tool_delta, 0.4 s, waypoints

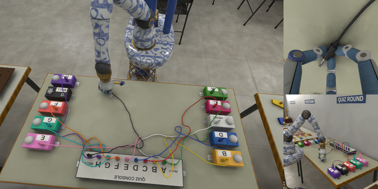R -182 830 484, -6 100 4, -53 0 -85, 17, tips 0 -17 146, 14 9 145, -13 9 146. Base. Camera 844, 3 87 49, 100 -3 0

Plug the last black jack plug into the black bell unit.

R499500498500500500484t500517491i483488490m518487488 B500501500
